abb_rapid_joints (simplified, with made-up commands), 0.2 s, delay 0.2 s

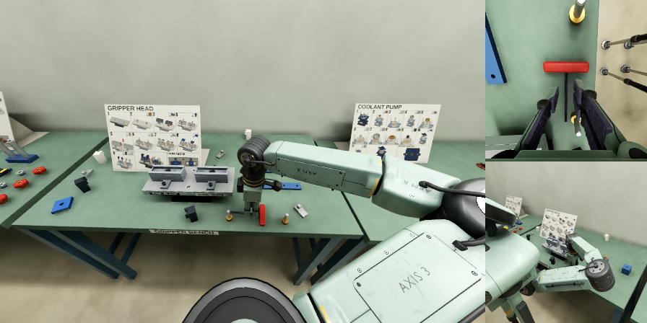R joints 73 108 -84 134 -73 81 155, 562 -21 45, 0 0 -100, -100 8 0, 26. Torso joints 620. Base. Head 1 41. Camera 240 2 538, 76 2 -65, 2 -100 0
MoveAbsJ [73.2,108.4,-84.3,134.3,-72.8,81.4,155.0], v10, fine, tool0;
g_MoveTo 26.0;
Set_torso [620.2];
Set_base [0.0,0.0,0.0];
Set_head [1.4,40.9];

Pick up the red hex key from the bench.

MoveAbsJ [72.7,107.4,-87.4,135.0,-75.8,79.7,155.7], v80, fine, tool0;
Set_base [0.2,0.2,0.0];
